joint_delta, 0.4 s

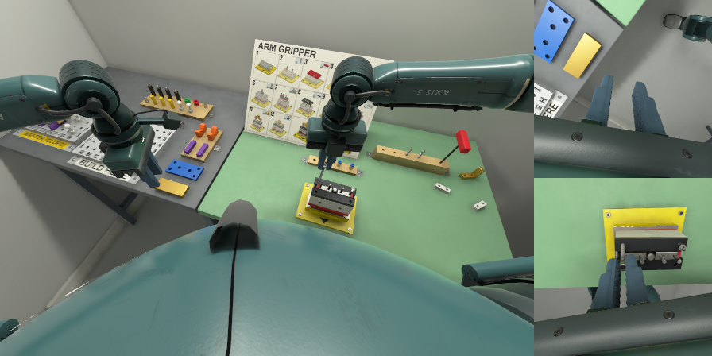R joints 91 47 -101 115 -94 81 80, 406 -182 163, 0 -2 -100, -22 -97 2, 8. L joints 92 54 -98 118 -92 84 -26, 399 211 182, 0 0 -100, -100 -1 0, 24. Torso joints 495. Base. Head -6 55. Camera 101 -8 562, 57 -6 -82, -11 -99 0

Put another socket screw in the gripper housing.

R494500497501493495503492 B500500500 E500500
